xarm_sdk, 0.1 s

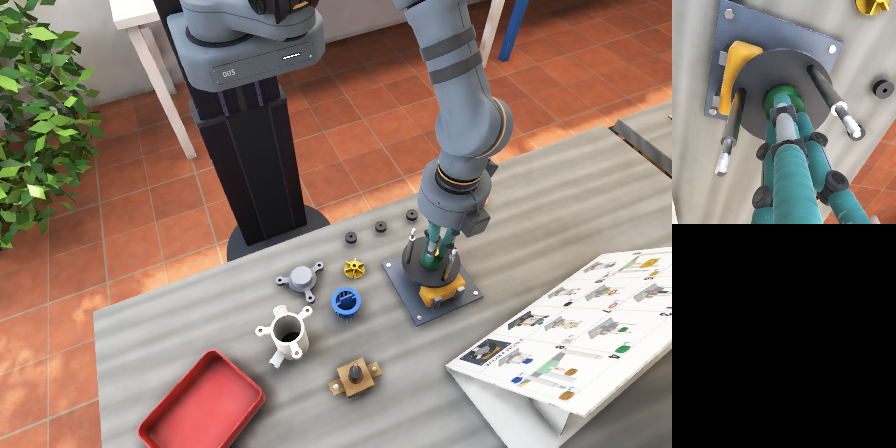R 591 212 935, 0 -1 -100, -49 -87 1, 16. Base. Camera 894 -88 1581, -55 20 -81, 39 92 -4
arm.set_servo_cartesian([590.6, 212.2, 935.5, 179.6, 0.0, -29.6])
arm.set_gripper_position(106)
base.move(0.0, 0.0, 0.0)

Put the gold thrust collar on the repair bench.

arm.set_servo_cartesian([590.7, 212.2, 943.5, 179.6, -0.1, -29.6])
arm.set_gripper_position(61)
base.move(0.0, -0.1, 0.0)
